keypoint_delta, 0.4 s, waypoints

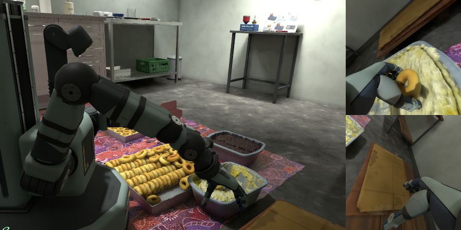R 150 448 613, 0 100 0, 99 0 12, 81, tips 13 -10 103, 18 89 104, 3 90 105, -11 90 102. L 235 713 1111, -14 98 -12, -85 -6 53, 69, tips 13 2 104, 18 -80 105, 3 -79 105, -11 -78 102. Base. Camera 834, 1 31 95, 100 -4 0

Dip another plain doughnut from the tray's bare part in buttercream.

R500500500500499501500499500 L499493500518501490484499510t500493501i500505501m500502500r500505500 B500500500
